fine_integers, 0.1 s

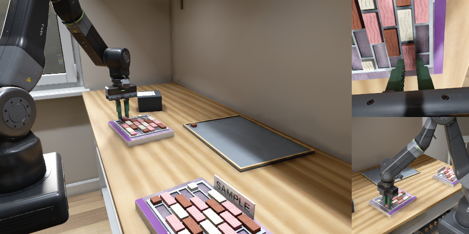R 414 268 46, 0 0 -100, -100 -8 0, 17. Base. Camera 191 -702 370, 40 86 -32, 90 -43 -2
41360,26811,4642,-23040,21327,27,1729,0,0,0

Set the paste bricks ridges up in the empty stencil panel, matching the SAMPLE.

41496,26842,4244,-23080,21310,31,29,3,13,1
